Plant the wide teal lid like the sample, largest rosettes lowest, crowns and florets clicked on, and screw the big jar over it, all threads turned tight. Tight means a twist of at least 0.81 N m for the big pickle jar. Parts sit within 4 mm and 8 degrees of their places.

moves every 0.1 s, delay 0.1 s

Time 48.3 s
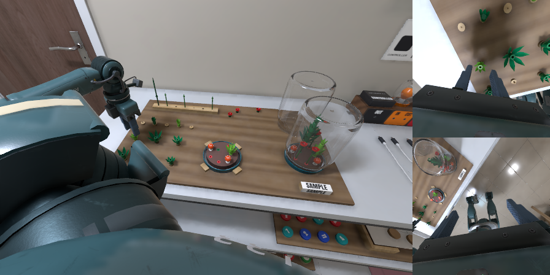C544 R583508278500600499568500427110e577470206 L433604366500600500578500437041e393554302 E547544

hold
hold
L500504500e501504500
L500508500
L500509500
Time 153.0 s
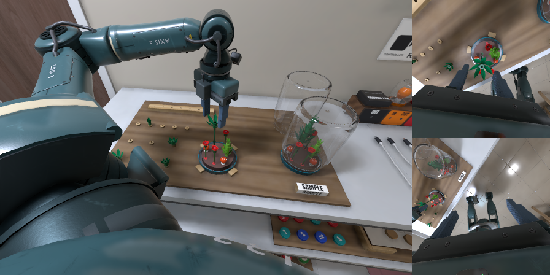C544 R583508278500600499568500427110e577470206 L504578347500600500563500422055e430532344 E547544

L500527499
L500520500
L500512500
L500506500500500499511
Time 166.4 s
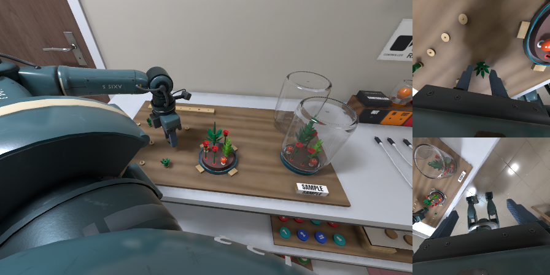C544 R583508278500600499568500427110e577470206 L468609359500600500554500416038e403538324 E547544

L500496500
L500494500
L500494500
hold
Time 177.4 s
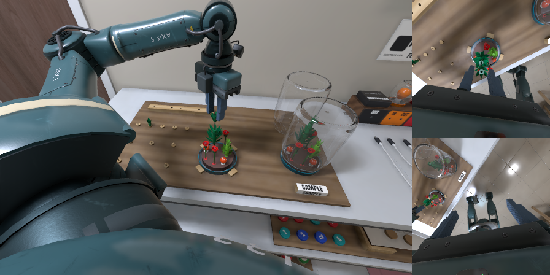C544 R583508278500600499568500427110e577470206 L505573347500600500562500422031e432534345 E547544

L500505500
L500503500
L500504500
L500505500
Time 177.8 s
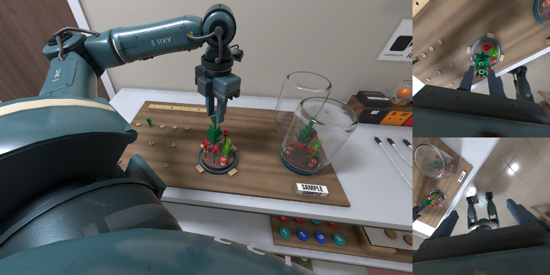C544 R583508278500600499568500427110e577470206 L505575347500600500562500422031e431535345 E547544

L500505500
L500505500
L500504500
hold
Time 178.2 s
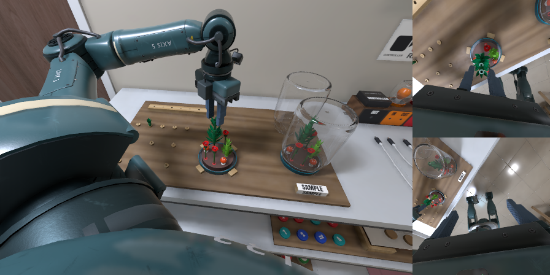C544 R583508278500600499568500427110e577470206 L505577347500600500562500422031e431535345 E547544

hold
hold
L500506500
L500511500
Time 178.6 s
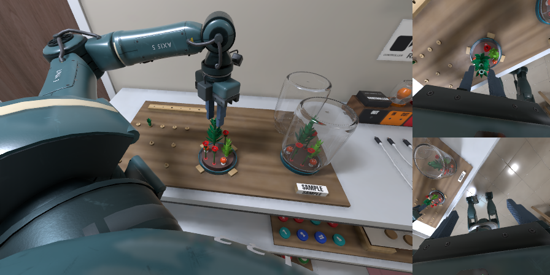C544 R583508278500600499568500427110e577470206 L505578347500600500562500422031e431535345 E547544

L500510500
L500505500500500500510
L500502500500500500509
hold
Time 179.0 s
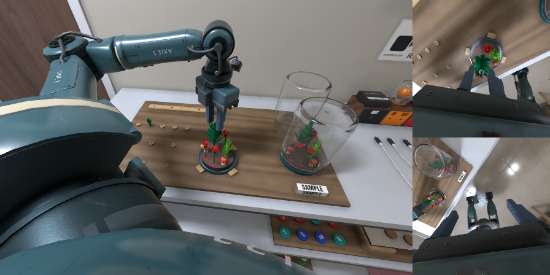C544 R583508278500600499568500427110e577470206 L505581347500600500562500422035e431536345 E547544

hold
L500498500
L499492500
L497486502500500500489
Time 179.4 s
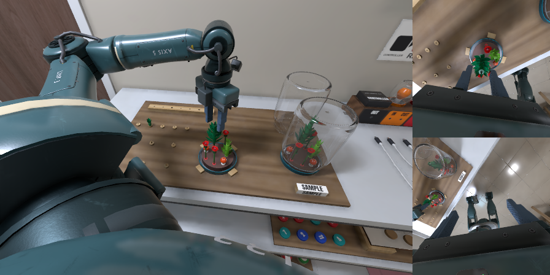C544 R583508278500600499568500427110e577470206 L505581347500600500562500422040e431536345 E547544

L484484510
L469487519
L460496524
L458505526
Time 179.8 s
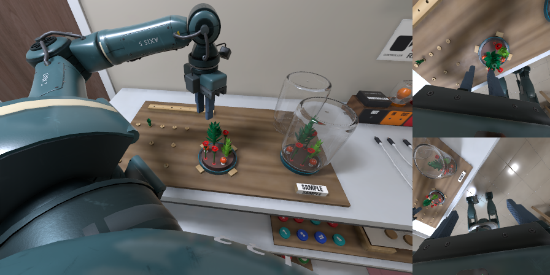C544 R583508278500600499568500427110e577470206 L496575353500600500562500422029e425536342 E547544

L458512526
L458515526
L458518526
L459519526e480504482
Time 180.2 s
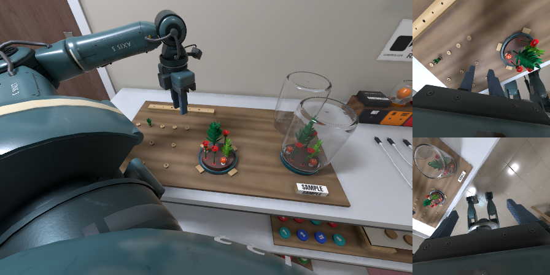C544 R583508278500600499568500427110e577470206 L477580365500600500562500422029e412537332 E547544

L459520526500500500500e483504483
Re499500501 L460521525e487504486
L460522525
L462524525
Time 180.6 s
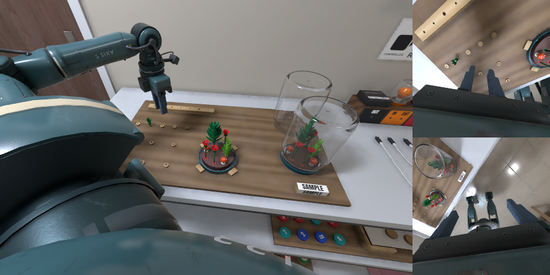C544 R583508278500600500568500427110e577470206 L459589376500600500562500422029e404538325 E547544

L464526523
L468525520
L478520513
L489514507
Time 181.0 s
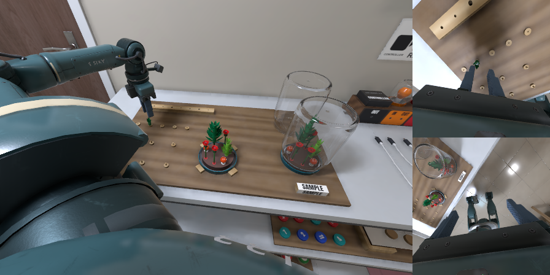C544 R583508278500600500568500427110e577470206 L443600385500600500562500422029e402538322 E547544

L496507503
hold
hold
hold
L502505501
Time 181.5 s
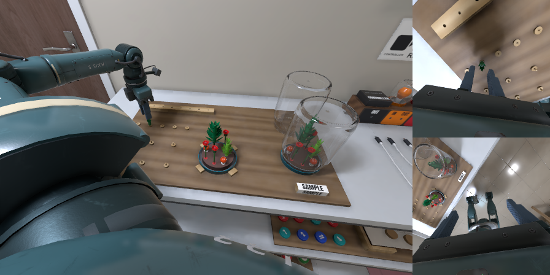C544 R583508278500600500568500427110e577470206 L442602386500600500562500422029e402538323 E547544

L504510502
L504516502
L501518501
L500513500
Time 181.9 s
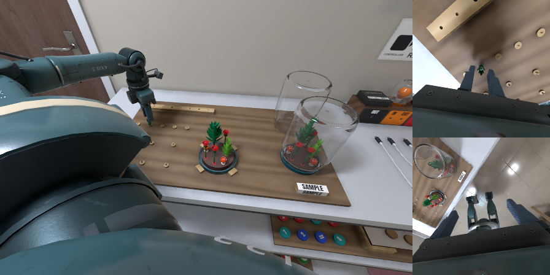C544 R583508278500600499568500427110e577470206 L443607387500600500562500422029e404538324 E547544

L500506500
L500502500
hold
hold
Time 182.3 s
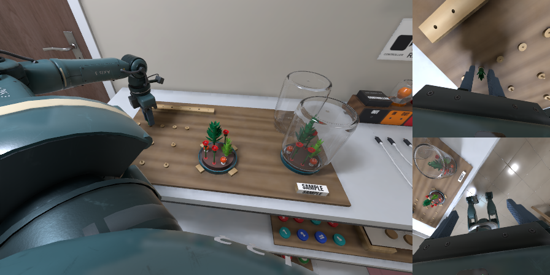C544 R583508278500600499568500427110e577470206 L443610387500600500562500422029e404538325 E547544

L500500500500500500496
hold
hold
L500500500500500500496
hold
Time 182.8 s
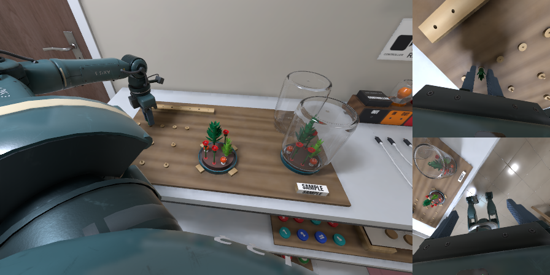C544 R583508278500600499568500427110e577470206 L443610387500600500562500422025e404538325 E547544

L500500500500500500496
hold
L500500500500500500496
hold
L500500500500500500496
L501496500
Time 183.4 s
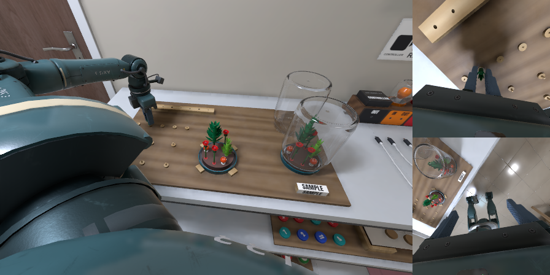C544 R583508278500600499568500427110e577470206 L443610387500600500562500422018e404538325 E547544

L501488499
L508479494
L521472487
Re500499500 L531470481e500503500
